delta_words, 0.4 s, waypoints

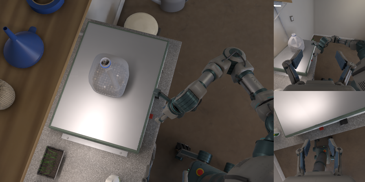R 92 1248 277, -35 94 -2, 51 21 83, 58. L 77 910 36, 16 23 96, 99 -4 -15, 96. Base. Camera 2258, -1 96 29, 100 1 0

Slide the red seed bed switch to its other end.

R left 5 down 66 away 2 tipaway 14 ccw 14 tipleft 2 L tipaway 0 B500500500
